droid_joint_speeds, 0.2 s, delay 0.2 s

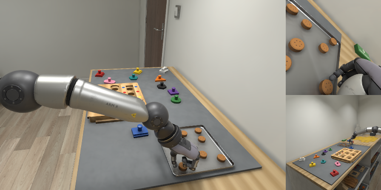R joints 108 -1 -19 39 8 -35 18, 721 -236 827, 0 0 -100, 92 -38 0, 20, tips 12 16 104, 13 62 105, 5 36 62, -8 34 56. Torso joints 642. Base. Camera 508 -534 1250, 23 85 -48, 97 -24 3

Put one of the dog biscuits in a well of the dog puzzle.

[0.00, 0.00, 0.00, 0.00, 0.00, 0.00, 0.00, 0.89, -0.002, 0.012, 0.000, 0.000, -0.020, 0.000, 0.000, 0.000, 0.000, 0.000, 0.000, 0.000, 0.000, 0.000, 0.000, 0.00]
